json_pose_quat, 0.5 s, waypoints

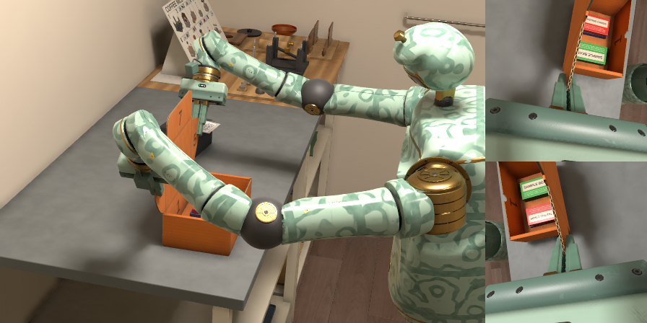R 665 -144 1027, -3 56 -83, 100 5 0, 2. L 645 184 1026, 3 -57 -82, -100 -4 -1, 2. Base. Camera 132 1560 1781, 21 -88 -42, -96 -26 5
{"right": {"position": [0.665, -0.144, 1.027], "rotation": [0.213, -0.659, -0.693, -0.200], "gripper": 0.002}, "left": {"position": [0.645, 0.184, 1.026], "rotation": [0.204, 0.689, -0.660, 0.217], "gripper": 0.002}, "base": [0.000, 0.000, 0.000]}

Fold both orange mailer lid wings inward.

{"right": {"position": [0.646, -0.140, 1.024], "rotation": [0.177, -0.760, -0.581, -0.232], "gripper": 0.000}, "left": {"position": [0.627, 0.180, 1.025], "rotation": [0.167, 0.785, -0.541, 0.251], "gripper": 0.000}}
